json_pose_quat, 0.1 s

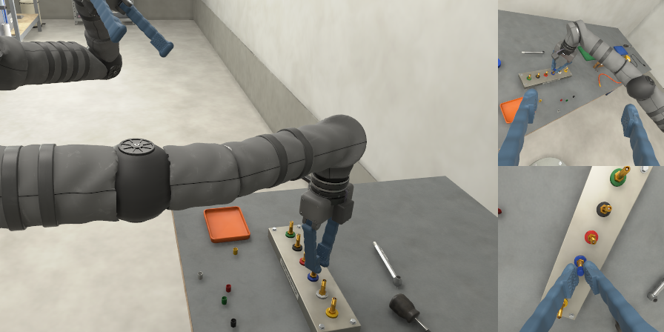R 702 -35 919, 0 1 -100, 78 63 1, 9. L 385 179 1274, 56 -64 -53, -53 -77 37, 124. Camera 467 -668 1469, 13 87 -47, 99 -12 5
{"right": {"position": [0.702, -0.035, 0.919], "rotation": [0.000, -0.430, -0.903, -0.005], "gripper": 0.009}, "left": {"position": [0.385, 0.179, 1.274], "rotation": [0.294, 0.856, -0.175, 0.388], "gripper": 0.124}}

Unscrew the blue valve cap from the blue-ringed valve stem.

{"right": {"position": [0.704, -0.034, 0.920], "rotation": [-0.002, -0.095, -0.995, -0.006], "gripper": 0.007}}
